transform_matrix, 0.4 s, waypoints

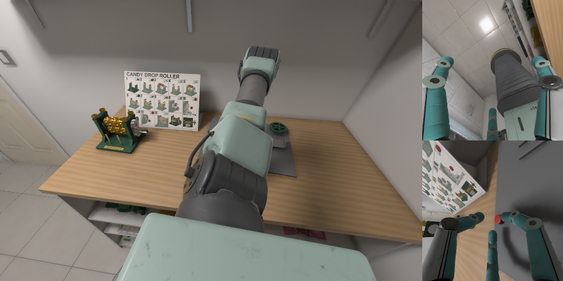R 148 -658 48, 58 -65 -49, -33 36 -87, 36, tips 0 -26 147, 23 13 147, -23 13 146. L 452 11 433, 0 0 -100, 0 -100 0, 142, tips 0 82 147, 71 -41 147, -71 -41 147. Base. Head -80 42. Camera 38 -85 584, 13 -73 -67, -98 -18 0
right matrix: -0.741 -0.332 0.584 0.148 -0.672 0.357 -0.649 -0.658 0.007 -0.873 -0.487 0.048; gripper: 0.036; thumb: 0.000 -0.026 0.147; index: 0.023 0.013 0.147; middle: -0.023 0.013 0.146
left matrix: 1.000 0.000 -0.002 0.452 0.000 -1.000 0.002 0.011 -0.002 -0.002 -1.000 0.433; gripper: 0.142; thumb: 0.000 0.082 0.147; index: 0.071 -0.041 0.147; middle: -0.071 -0.041 0.147
base: 0.000 0.000 0.000
head: -1.394 0.734

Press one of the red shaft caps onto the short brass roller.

right matrix: -0.742 -0.332 0.582 0.163 -0.670 0.358 -0.650 -0.674 0.007 -0.873 -0.489 0.029; gripper: 0.023; thumb: 0.000 -0.022 0.146; index: 0.018 0.011 0.146; middle: -0.019 0.011 0.145
left matrix: 1.000 0.000 -0.001 0.452 0.000 -1.000 0.001 0.011 -0.001 -0.001 -1.000 0.433
head: -1.392 0.734
